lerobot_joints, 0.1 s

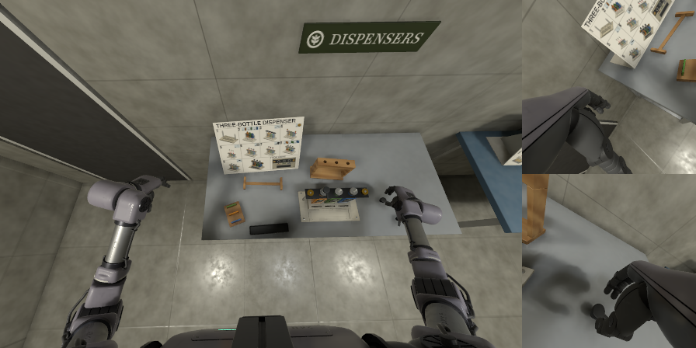R joints -1 41 61 43 -31 4, 401 -644 60, 0 1 -100, 93 -37 -1, 42, tips 15 18 124, 23 75 126, 5 75 126, -11 40 66, -27 38 59. L joints -6 35 122 29 -89 -2, 394 404 240, -22 22 -95, -92 26 28, 96, tips 15 12 123, 26 -105 124, 5 -106 125, -16 -106 122, -40 -102 103. Torso joints 729. Base. Camera 216 -1 917, 36 -1 -93, -3 -100 0
{"right_j1.pos": -1.0, "right_j2.pos": 40.6, "right_j3.pos": 61.4, "right_j4.pos": 42.5, "right_j5.pos": -31.0, "right_j6.pos": 3.9, "right_grip.pos": 44, "right_thumb_x.pos": 14.9, "right_thumb_y.pos": 18.2, "right_thumb_z.pos": 124.0, "right_index_x.pos": 23.0, "right_index_y.pos": 75.4, "right_index_z.pos": 125.5, "right_middle_x.pos": 5.0, "right_middle_y.pos": 75.3, "right_middle_z.pos": 125.5, "right_ring_x.pos": -11.3, "right_ring_y.pos": 40.0, "right_ring_z.pos": 66.1, "right_little_x.pos": -27.1, "right_little_y.pos": 37.7, "right_little_z.pos": 59.2, "left_j1.pos": -6.4, "left_j2.pos": 35.1, "left_j3.pos": 121.6, "left_j4.pos": 29.2, "left_j5.pos": -88.5, "left_j6.pos": -2.5, "left_grip.pos": 100, "left_thumb_x.pos": 15.0, "left_thumb_y.pos": 12.0, "left_thumb_z.pos": 123.1, "left_index_x.pos": 25.9, "left_index_y.pos": -105.4, "left_index_z.pos": 124.4, "left_middle_x.pos": 5.0, "left_middle_y.pos": -106.2, "left_middle_z.pos": 125.3, "left_ring_x.pos": -16.1, "left_ring_y.pos": -106.4, "left_ring_z.pos": 121.7, "left_little_x.pos": -39.7, "left_little_y.pos": -102.0, "left_little_z.pos": 103.2, "t1.pos": 729.4, "forward.pos": 0.0, "left.pos": 0.0, "turn_left.pos": 0.0}

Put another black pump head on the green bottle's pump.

{"right_j1.pos": -1.0, "right_j2.pos": 40.5, "right_j3.pos": 61.2, "right_j4.pos": 41.9, "right_j5.pos": -30.7, "right_j6.pos": 4.1, "right_grip.pos": 44, "right_thumb_x.pos": 14.9, "right_thumb_y.pos": 18.0, "right_thumb_z.pos": 124.0, "right_index_x.pos": 22.7, "right_index_y.pos": 74.8, "right_index_z.pos": 125.5, "right_middle_x.pos": 5.0, "right_middle_y.pos": 74.5, "right_middle_z.pos": 125.5, "right_ring_x.pos": -11.3, "right_ring_y.pos": 40.0, "right_ring_z.pos": 66.2, "right_little_x.pos": -27.1, "right_little_y.pos": 37.7, "right_little_z.pos": 59.3, "left_j1.pos": -6.4, "left_j2.pos": 35.1, "left_j3.pos": 121.6, "left_j4.pos": 29.2, "left_j5.pos": -88.5, "left_j6.pos": -2.4, "left_grip.pos": 100, "left_thumb_x.pos": 15.0, "left_thumb_y.pos": 12.0, "left_thumb_z.pos": 123.1, "left_index_x.pos": 25.9, "left_index_y.pos": -105.4, "left_index_z.pos": 124.4, "left_middle_x.pos": 5.0, "left_middle_y.pos": -106.2, "left_middle_z.pos": 125.3, "left_ring_x.pos": -16.1, "left_ring_y.pos": -106.4, "left_ring_z.pos": 121.7, "left_little_x.pos": -39.7, "left_little_y.pos": -102.0, "left_little_z.pos": 103.2, "t1.pos": 729.4, "forward.pos": 0.0, "left.pos": 0.1, "turn_left.pos": 0.0}
